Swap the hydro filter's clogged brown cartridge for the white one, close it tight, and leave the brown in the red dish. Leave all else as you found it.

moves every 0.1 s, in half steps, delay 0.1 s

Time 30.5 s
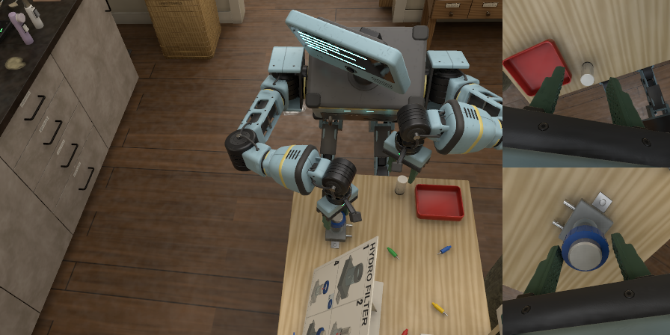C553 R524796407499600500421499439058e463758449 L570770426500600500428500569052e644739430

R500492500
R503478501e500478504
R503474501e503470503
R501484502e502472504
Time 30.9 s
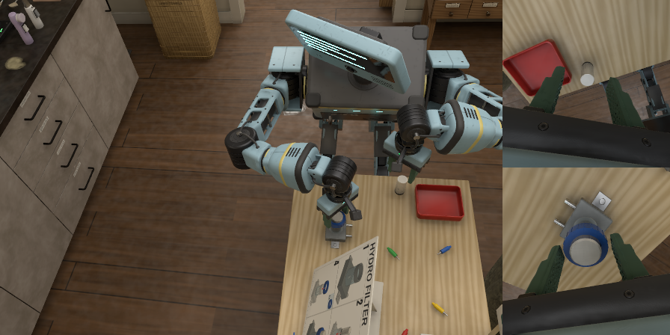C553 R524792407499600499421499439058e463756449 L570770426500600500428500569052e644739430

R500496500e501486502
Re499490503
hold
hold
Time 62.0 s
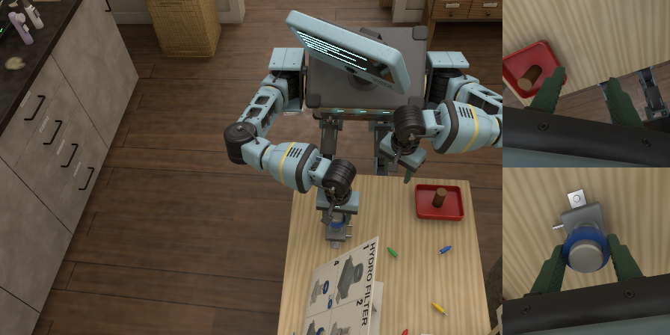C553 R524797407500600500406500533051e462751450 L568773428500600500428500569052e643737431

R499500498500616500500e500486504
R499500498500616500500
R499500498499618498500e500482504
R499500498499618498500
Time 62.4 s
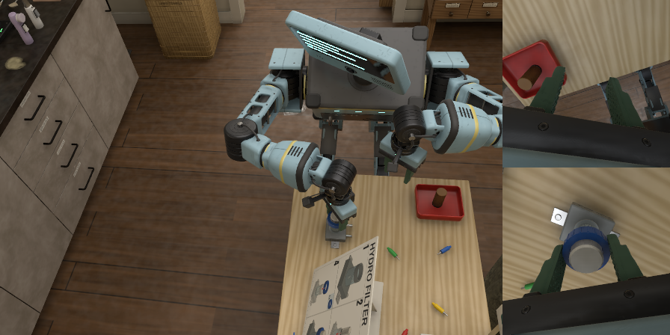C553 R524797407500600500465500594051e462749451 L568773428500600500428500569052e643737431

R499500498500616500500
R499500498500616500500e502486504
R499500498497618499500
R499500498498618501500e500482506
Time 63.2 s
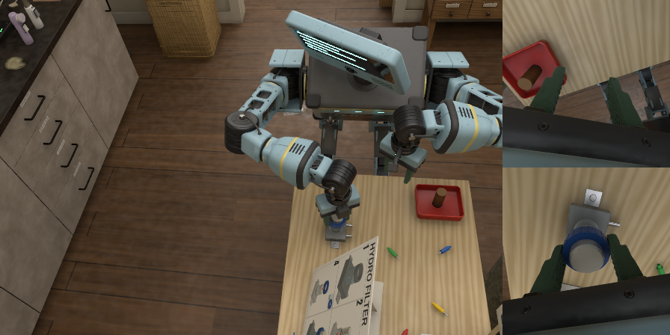C553 R524797407500600500599500517051e463742453 L568773428500600500428500569052e643737431

R499500498500616500500e505478507
R499500498498616501500
R499500498498600501500
R499500498500572500500
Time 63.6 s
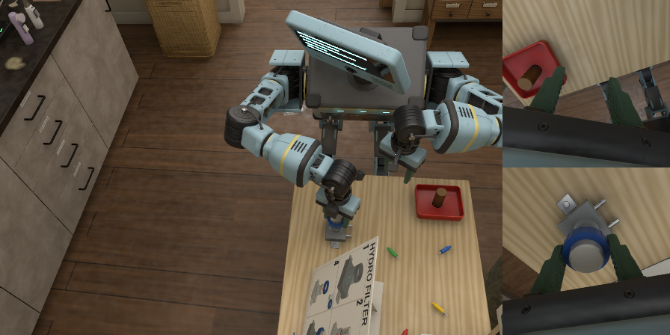C553 R524797407500600500576500435051e464738454 L568773428500600500428500569052e643737431

R499500498498542501510
R499500498498518501500
hold
hold
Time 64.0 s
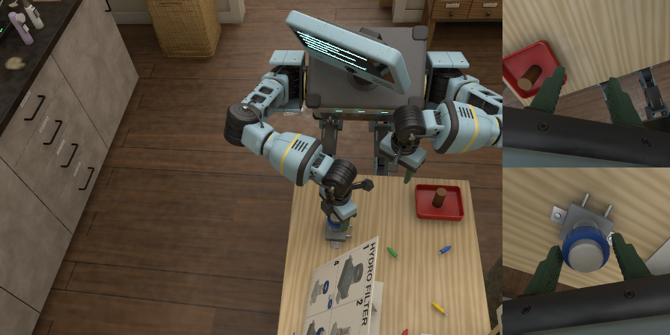C553 R524797407500600500547500412061e464737454 L568773428500600500428500569052e643737431

R500500500500480500500e500500500
R500500500500448500500
R500500500500418500500e497510497
R500500500500398500500
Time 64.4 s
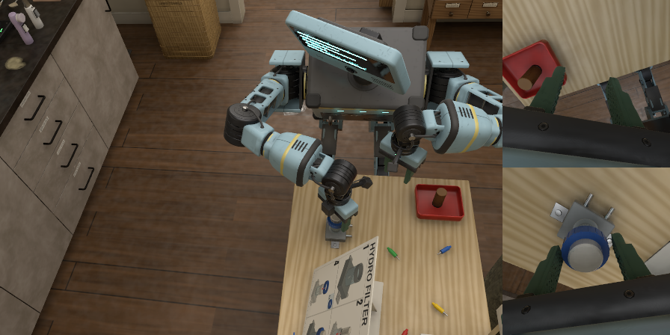C553 R524797407500600500562500422061e464737454 L568773428500600500428500569052e643737431

R500500500500388500500
R500502500501384502500e496518495
R500502500501384502500
R500500500500384500500e498512496
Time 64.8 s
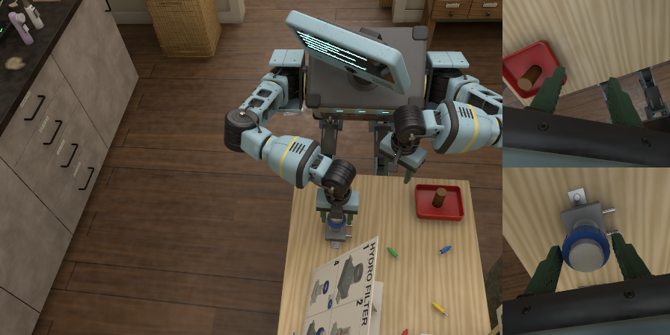C553 R524797407500600500600500492061e463741453 L568773428500600500428500569052e643737431

R498500501500384500500
R500500500501384502500
R500500500501384502500e500514496
R500500500500384500500
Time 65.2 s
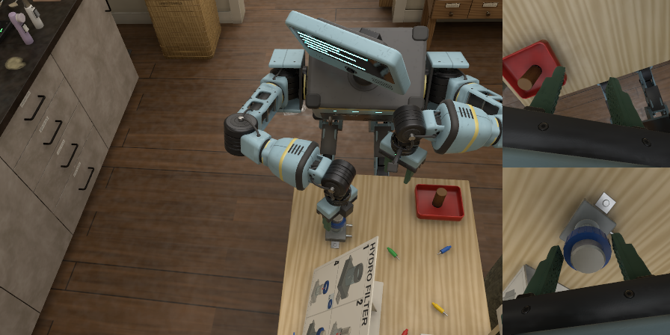C553 R524797407500600500570500572061e462745452 L568773428500600500428500569052e643737431

R500500500498384501500
R500500500500384500500e500514496
R500500500500384500500
R500500500500384500500e501508497
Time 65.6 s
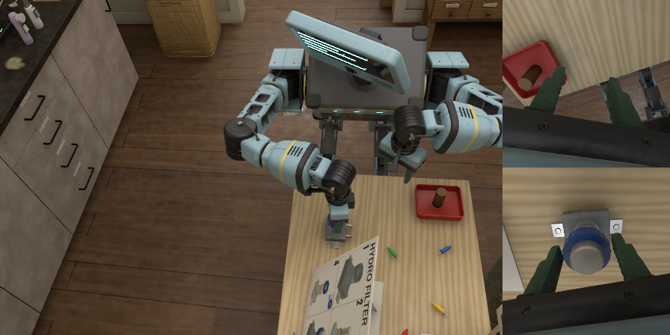C553 R524797407500600500489500599061e462748451 L568773428500600500428500569052e643737431

R500502500501384502500
R500498500498384501500e502508499
R500500500498384501500
R500500500500384500500
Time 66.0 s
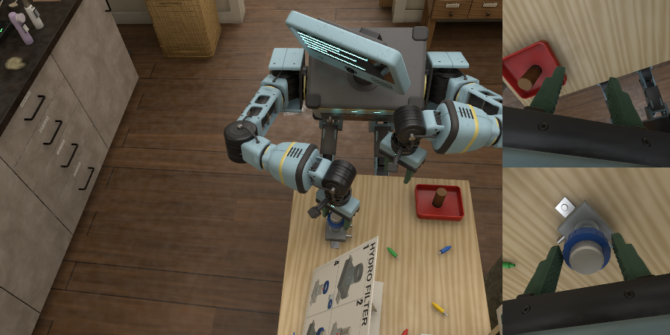C553 R524797407500600500417500555061e462751450 L568773428500600500428500569052e643737431

R500502500500384500500e499510498
R500500500500384500500
R500500500500400500500
R500502500500428500500e503504497
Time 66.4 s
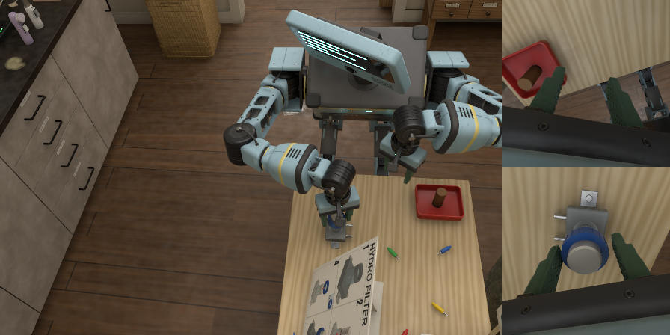C553 R524797407500600500404500471061e462753450 L568773428500600500428500569052e643737431

R500500500500458500500
hold
hold
hold
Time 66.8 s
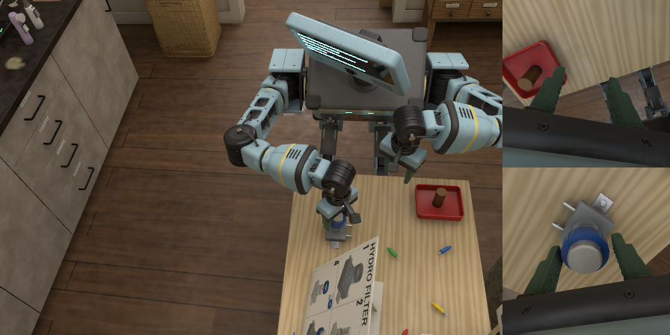C553 R524797407500600500421500439061e462754450 L568773428500600500428500569052e643738431

hold
R500500500500500500475
R500500500
hold
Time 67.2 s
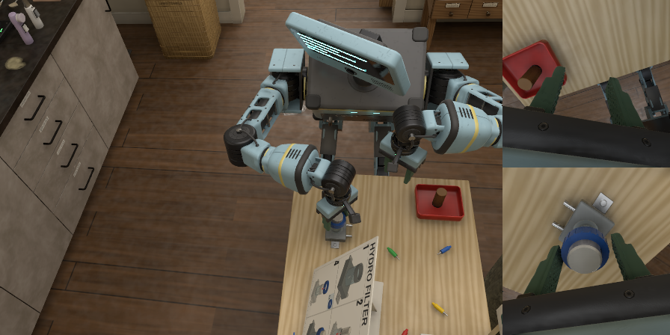C553 R524797407500600500421500439053e462754450 L568773428500600500428500569052e643738431

hold
R499500498498518501500
R499500498498552501500
R499500498500582500500e501490502
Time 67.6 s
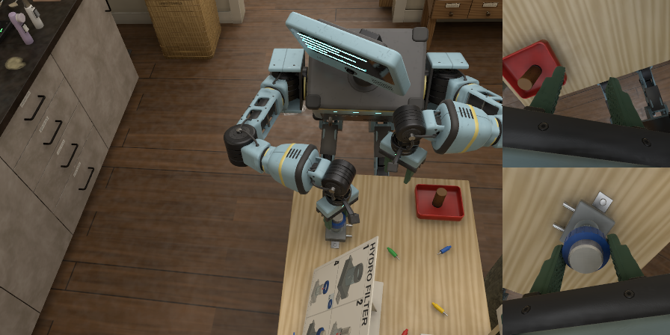C553 R524797407500600500415500448052e462754450 L568773428500600500428500569052e643738431

R497500499500602500500
R499500498500614500500
R499500498500618500500e501488502
R499500498500616500500
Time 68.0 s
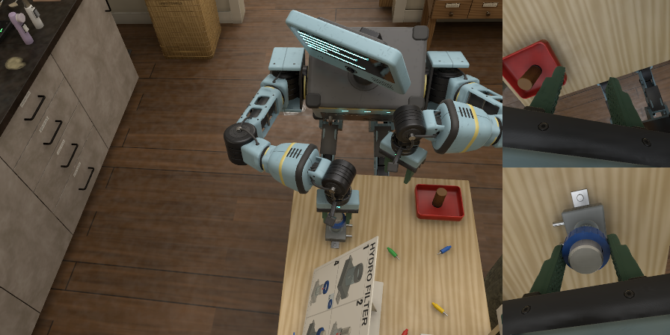C553 R524797407500600500403500523052e462753450 L568773428500600500428500569052e643737431

R499500498500616500500e501488502
R499500498500618500500
R499500498500618500500e502484504
R499500498499618498500
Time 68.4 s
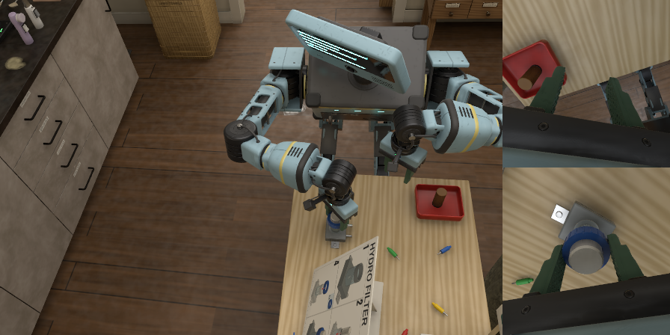C553 R524797407500600500455500589052e462750451 L568773428500600500428500569052e643737431

R499500498499618498500e500484504
R499500498499618498500
R499500498500616500500e503484503
R499500498500616500500
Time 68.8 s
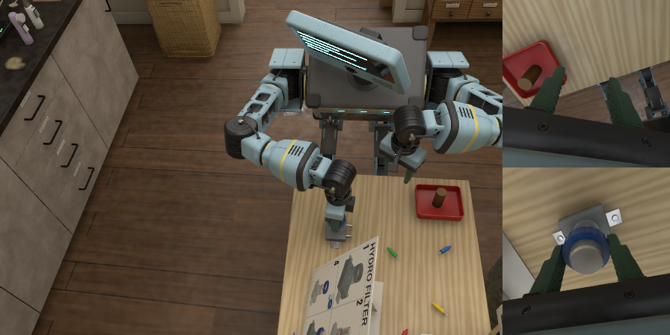C553 R524797407500600500540500592052e462747451 L568773428500600500428500569052e643737431

R499500498499618498500e500486504
R499500498499618498500
R499500498500616500500e502482506
R499500498500616500500
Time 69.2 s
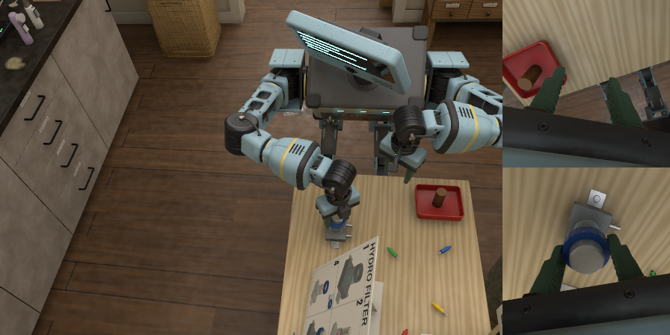C553 R524797407500600500596500528052e462744452 L568773428500600500428500569052e643737431

R499500498499618498500e504480505
R499500498499618498500
R499500498499618498500e505476507
R499500498497600499500
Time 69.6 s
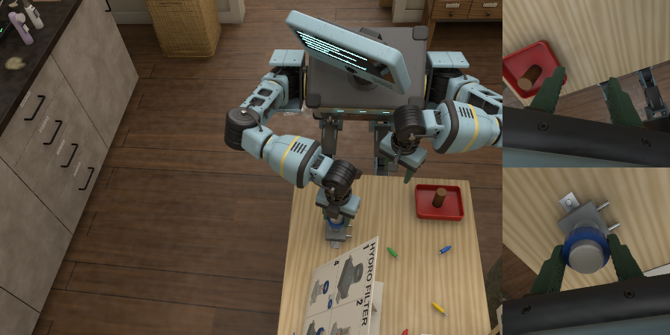C553 R524797407500600500582500443052e463740453 L568773428500600500428500569052e643737431

R499500498497572499500
R499500498499542498510
hold
R500500500498504501500
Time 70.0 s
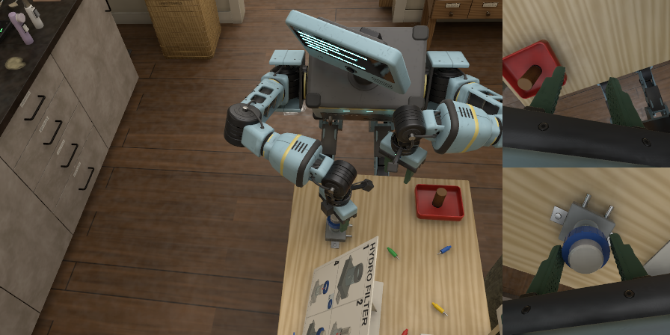C553 R524797407500600501548500412062e464737454 L568773428500600500428500569052e643737431

R500500500498500501500
R502500499500480500500
R500500500500448500500
R500500500500418500500e498510496
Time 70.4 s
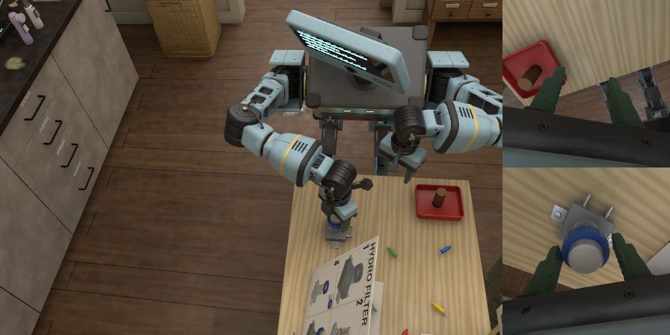C553 R524797407500600500557500418062e464737454 L568773428500600500428500569052e643737431

R500500500500398500500
R500500500500388500500
R500502500500384500500e498516494
R500502500501384502500
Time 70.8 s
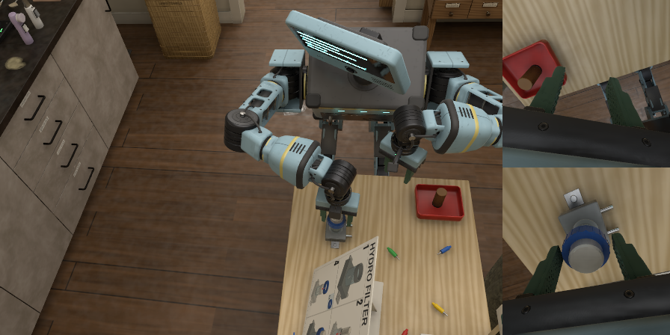C553 R524798407500600500598500481062e463741453 L568773428500600500428500569052e643737431

R500498500501384502500
R500500500500384500500e497514497
R500500500500384500500
R500500500500384500500
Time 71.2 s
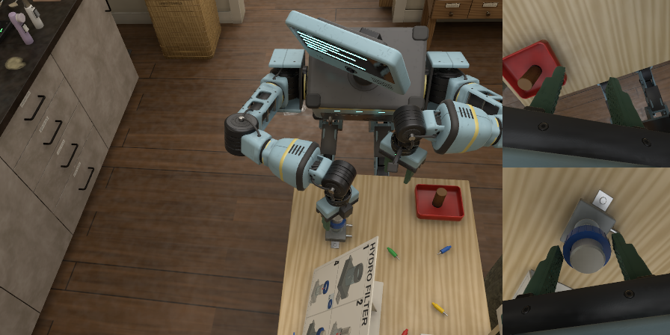C553 R524797406500600500577500564062e462744452 L568773428500600500428500569052e643737431

R500500500500384500500e498514496
R500500500498384501500
R501500502498384501500e497508499
R500502500501384502500
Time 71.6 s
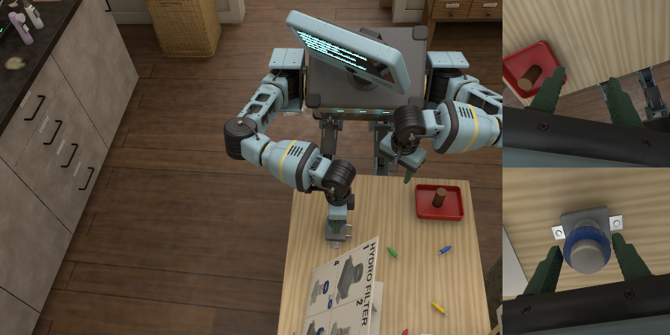C553 R524797407500600500500500600062e462748451 L568773428500600500428500569052e643737431

R499500498501384502500
R500502500500384500500e498512496
R500500500500384500500
R500500500500384500500
